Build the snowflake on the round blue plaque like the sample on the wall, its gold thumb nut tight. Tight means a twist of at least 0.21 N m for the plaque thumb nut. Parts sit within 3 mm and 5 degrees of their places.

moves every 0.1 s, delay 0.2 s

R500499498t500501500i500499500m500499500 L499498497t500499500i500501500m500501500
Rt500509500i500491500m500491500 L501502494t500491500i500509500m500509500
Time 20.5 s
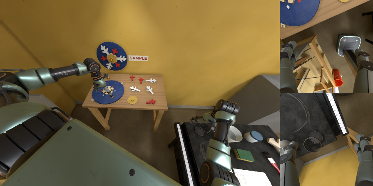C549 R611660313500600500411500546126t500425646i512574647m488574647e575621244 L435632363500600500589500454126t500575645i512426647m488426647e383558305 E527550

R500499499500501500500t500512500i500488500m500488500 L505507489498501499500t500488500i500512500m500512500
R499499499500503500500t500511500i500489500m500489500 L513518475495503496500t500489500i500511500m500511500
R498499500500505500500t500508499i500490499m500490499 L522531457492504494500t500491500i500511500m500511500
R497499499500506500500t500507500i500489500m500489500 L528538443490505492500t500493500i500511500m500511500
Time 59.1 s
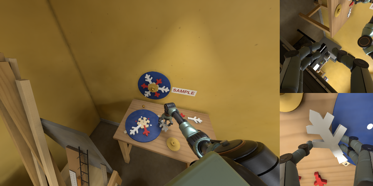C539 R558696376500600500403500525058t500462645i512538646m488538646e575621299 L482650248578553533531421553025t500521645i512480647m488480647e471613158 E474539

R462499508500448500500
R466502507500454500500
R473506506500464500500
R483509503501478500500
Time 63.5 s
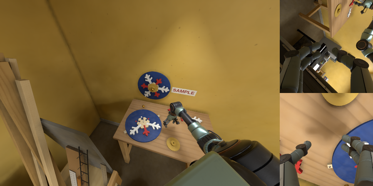C539 R572690372500600501406500466069t500457646i512542647m488543647e586618296 L481650248578553533531421553025t500521645i512480647m488480647e471613158 E474539

R506499497
hold
hold
hold
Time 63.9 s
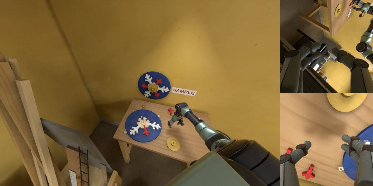C539 R580690370500600500403500474069t500457646i512542647m488543647e594615294 L481650248578553533531421553025t500521645i512480647m488480647e471613158 E474539

B500499500
B504493499
B510483497
B517470495
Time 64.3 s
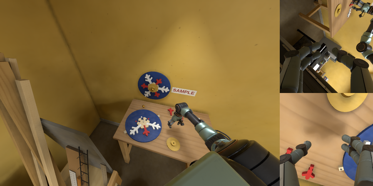C538 R580690370500600500403500474069t500457646i512542647m488543647e594615294 L482650249579553533531421553025t500521645i512480647m488480647e471613158 E474539

B523459494
R504504505 B528450493
B529447492
B529446491
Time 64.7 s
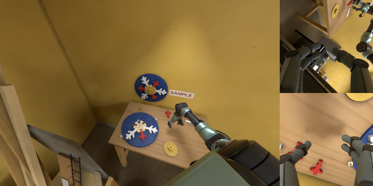C538 R581689371500600500403500474069t500457646i512542647m488543647e596615296 L482650249579552533531420552025t500521645i512480647m488480647e473613161 E474539

B528449491
B525455493
B520466495
B514475496
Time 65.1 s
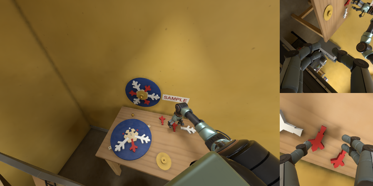C539 R580690370500600499403500474069t500457646i512542647m488543647e593614293 L481650248578553533531421553025t500521645i512480647m488480647e470613157 E474539

B507488498
hold
hold
hold
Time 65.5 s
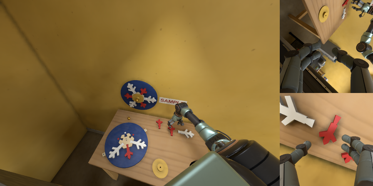C539 R579690369500600499403499474069t500457646i512542647m488543647e593614291 L481650247578553533531421553025t500521645i512480647m488480647e469613155 E474539

hold
hold
hold
hold
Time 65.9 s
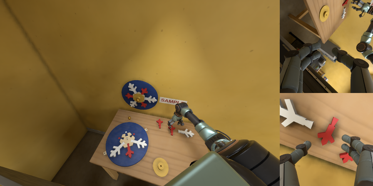C538 R580689370500600500403500474069t500457646i512542647m488543647e595615295 L482650249579552533531421553025t500521645i512480647m488480647e471613159 E474539

hold
hold
R499504499
R500512501
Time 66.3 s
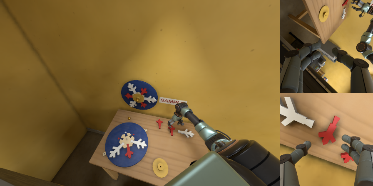C539 R580690370500600500403500474069t500457646i512542647m488543647e594615293 L481650248578553533531421553025t500521645i512480647m488480647e471613158 E474539

R500520503
R499524503
R499527500
R499525499t500504500i500496500m500496500
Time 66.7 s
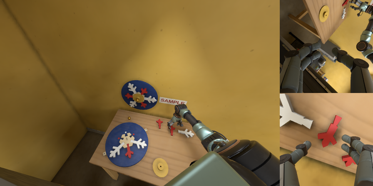C539 R580696371500600499403499474069t500457646i512542647m488543647e590616295 L481650248578553533531421553025t500521645i512480647m488480647e471613158 E474539

R499519498i500497500m500497500
R499513499t500503500
R500507499t500510500i500490500m500490500
Rt500512500i500488500m500488500
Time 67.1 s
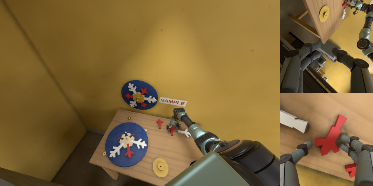C539 R580706371500600499403500474063t500459646i512540647m488540647e584618297 L482650248578553533531421553025t500521645i512480647m488480647e471613158 E474539

Ri500489500m500488500
Rt500504499i500497499m500497499
Rt500510497i500493498m500493498
Rt500516495i500489497m500489497
Rt500515496
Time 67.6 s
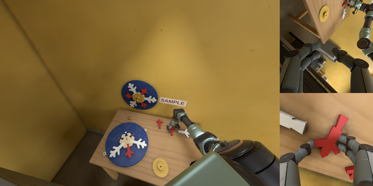C539 R580708371500600500403500474051t500466646i512533647m488534647e583619298 L482650248578553533531421553025t500521645i512480647m488480647e471613158 E474539

R500498499t500516496i500487498m500487498
R499492499
R498484499
R491477498500501500500
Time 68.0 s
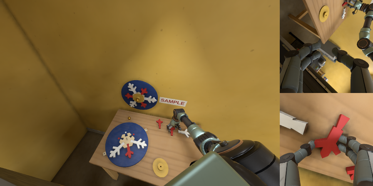C539 R580707371500600500403500474049t500468645i512533646m488534646e583619298 L482650248578553533531421553025t500521645i512480647m488480647e471613158 E474539

R480473496500504500500
R462478494500507500500
R446486492500509500500
R435492492500511500500
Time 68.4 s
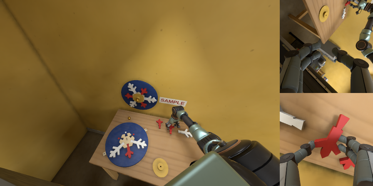C539 R574698370500600500402500478049t500468645i512533647m488534646e586619295 L481650248578553533531421553025t500521645i512480647m488480647e471613158 E474539

R432496492500512500500
R432499491500513500500
R432499491500512500500
R433499490500512500500
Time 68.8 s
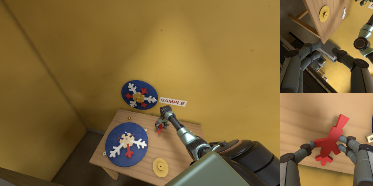C539 R547696367500600500400500494049t500468645i512533647m488534646e573625292 L482650248578553533531421553025t500521645i512480647m488480647e471613158 E474539

R431499490500512500500
R432499490500512500500
R435499491500512500500
R442503492500511501500
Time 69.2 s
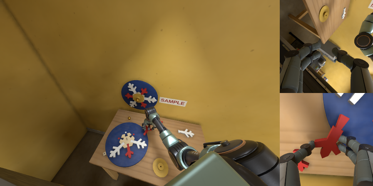C539 R518696363500600500401500513049t500468645i512533647m488534646e551629291 L482650248578553533531421553025t500521645i512480647m488480647e471613158 E474539

R453506493500509501500
R470509495
R487508497500502500500
R497505498
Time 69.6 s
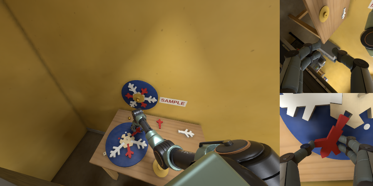C539 R495698360500600499404500527049t500468645i512533647m488534646e533626291 L482650248579552533531421553025t500521645i512480647m488480647e472613158 E474539

hold
hold
hold
hold
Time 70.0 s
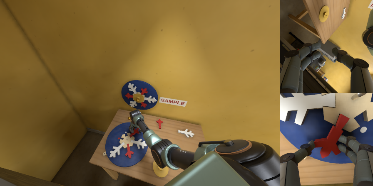C539 R493700360500600499404500528049t500468645i512533647m488534646e530625292 L482650248579553533531421553025t500521645i512480647m488480647e471613158 E474539

hold
R502499500
hold
R502500499
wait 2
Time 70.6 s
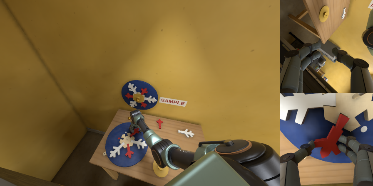C539 R493700360500600499404500528049t500468645i512533647m488534646e530625292 L482650248579552533531421553025t500521645i512480647m488480647e472613158 E474539

hold
R500499499
R499500498
R498501498500499500500
R499503499
R500504500
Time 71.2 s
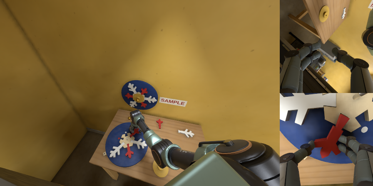C539 R493700360500600499404500528049t500468645i512533647m488534646e530625292 L482650248579553533531421553025t500521645i512480647m488480647e472613158 E474539

R501504499
R501504499
R501505498
R500505498
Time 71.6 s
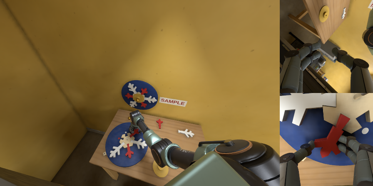C539 R493702360500600499404500527049t500468645i512533647m488534647e530625293 L482650248579552533531421553025t500521645i512480647m488480647e472613158 E474539

R500505498
R501499499
hold
hold
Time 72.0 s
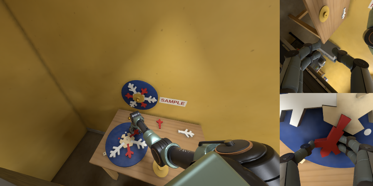C539 R493704360500600499404500527048t500468645i512533647m488534647e529624293 L482650248579552533531421553025t500521645i512480647m488480647e472613158 E474539

hold
hold
hold
R501492499
R501486499
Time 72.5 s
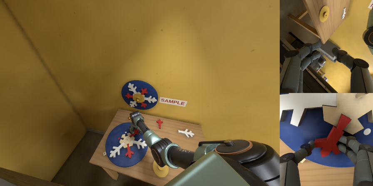C539 R493704360500600499404500527048t500468645i512533647m488534647e530624293 L482650248579552533531421553025t500521645i512480647m488480647e472613158 E474539

R501483499
R501484500
R501490500
hold
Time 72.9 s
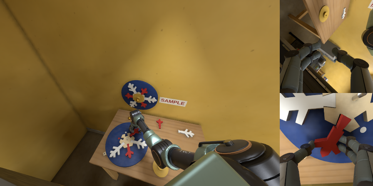C539 R493698360500600499404500527048t500468645i512533647m488534647e530625292 L482650248579552533531421553025t500521645i512480647m488480647e472613158 E474539

R500499499
hold
R500499499501500500500
R500502498506499499500
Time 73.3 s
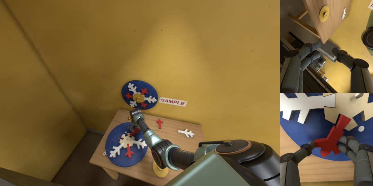C539 R493697360500600499404500527048t500468645i512533647m488534647e530625291 L482650248579552533531421553025t500521645i512480647m488480647e472613158 E474539

R500505497511499499500
R499506497509500500500
R500505499504500500500
R500503500
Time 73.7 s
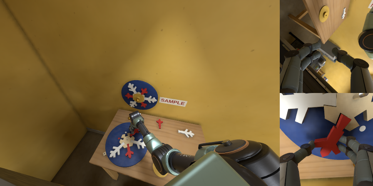C539 R493699360501600509404499526048t500468645i512533647m488534647e530627287 L482650248579553533531421553025t500521645i512480647m488480647e472613158 E474539

hold
hold
hold
hold
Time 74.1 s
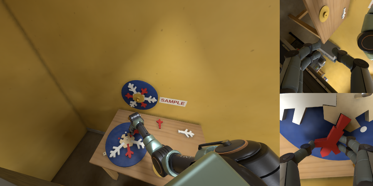C539 R493700360501599511404498526048t500468645i512533647m488534647e530628285 L482650248579552533531421553025t500521645i512480647m488480647e472613158 E474539

hold
hold
hold
hold
hold
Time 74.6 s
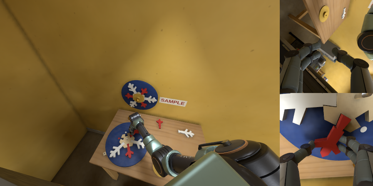C539 R493700360501599511404498526048t500468645i512533647m488534647e530628285 L482650248579552533531421553025t500521645i512480647m488480647e472613158 E474539

R501500499
R501502498
R500503499
R500504499
R500503500
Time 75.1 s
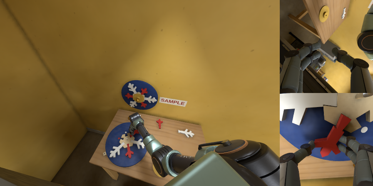C539 R493701360501599510404499526048t500468645i512533647m488534647e530628285 L482650248579552533531421553025t500521645i512480647m488480647e472613158 E474539

R501504499
R501504499
R500505498t500515497i500486497
R500504498
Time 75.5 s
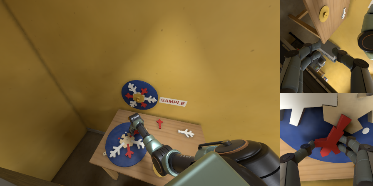C539 R493703360501599511404498526048t500468645i512533647m488534647e530628286 L482650248579552533531421553025t500521645i512480647m488480647e472613158 E474539

R500503497
hold
R500499499500500500500
hold
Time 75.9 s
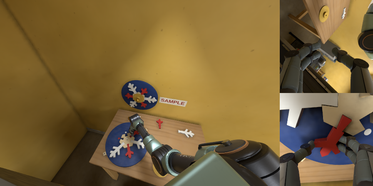C539 R492704360501599511404498527048t500467645i512532647m488533647e530627286 L482650248579553533531421553025t500521645i512480647m488480647e472613158 E474539

hold
R501499498
hold
hold
R501498498500499500500
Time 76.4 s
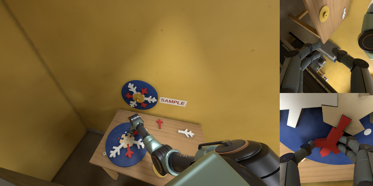C539 R493704360501599511404498527048t500467645i512532647m488533647e530627286 L482650248579552533531421553025t500521645i512480647m488480647e472613158 E474539

R501494498
R501490499500500500500
R501488499
R501488499
R500492499
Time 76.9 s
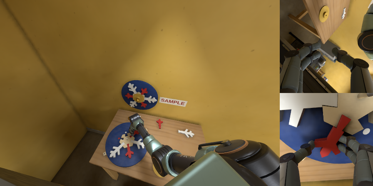C539 R493703359501599511404498527048t500467645i512533647m488533647e530628285 L482650248579552533531421553025t500521645i512480647m488480647e472613158 E474539

R500496500
hold
hold
hold
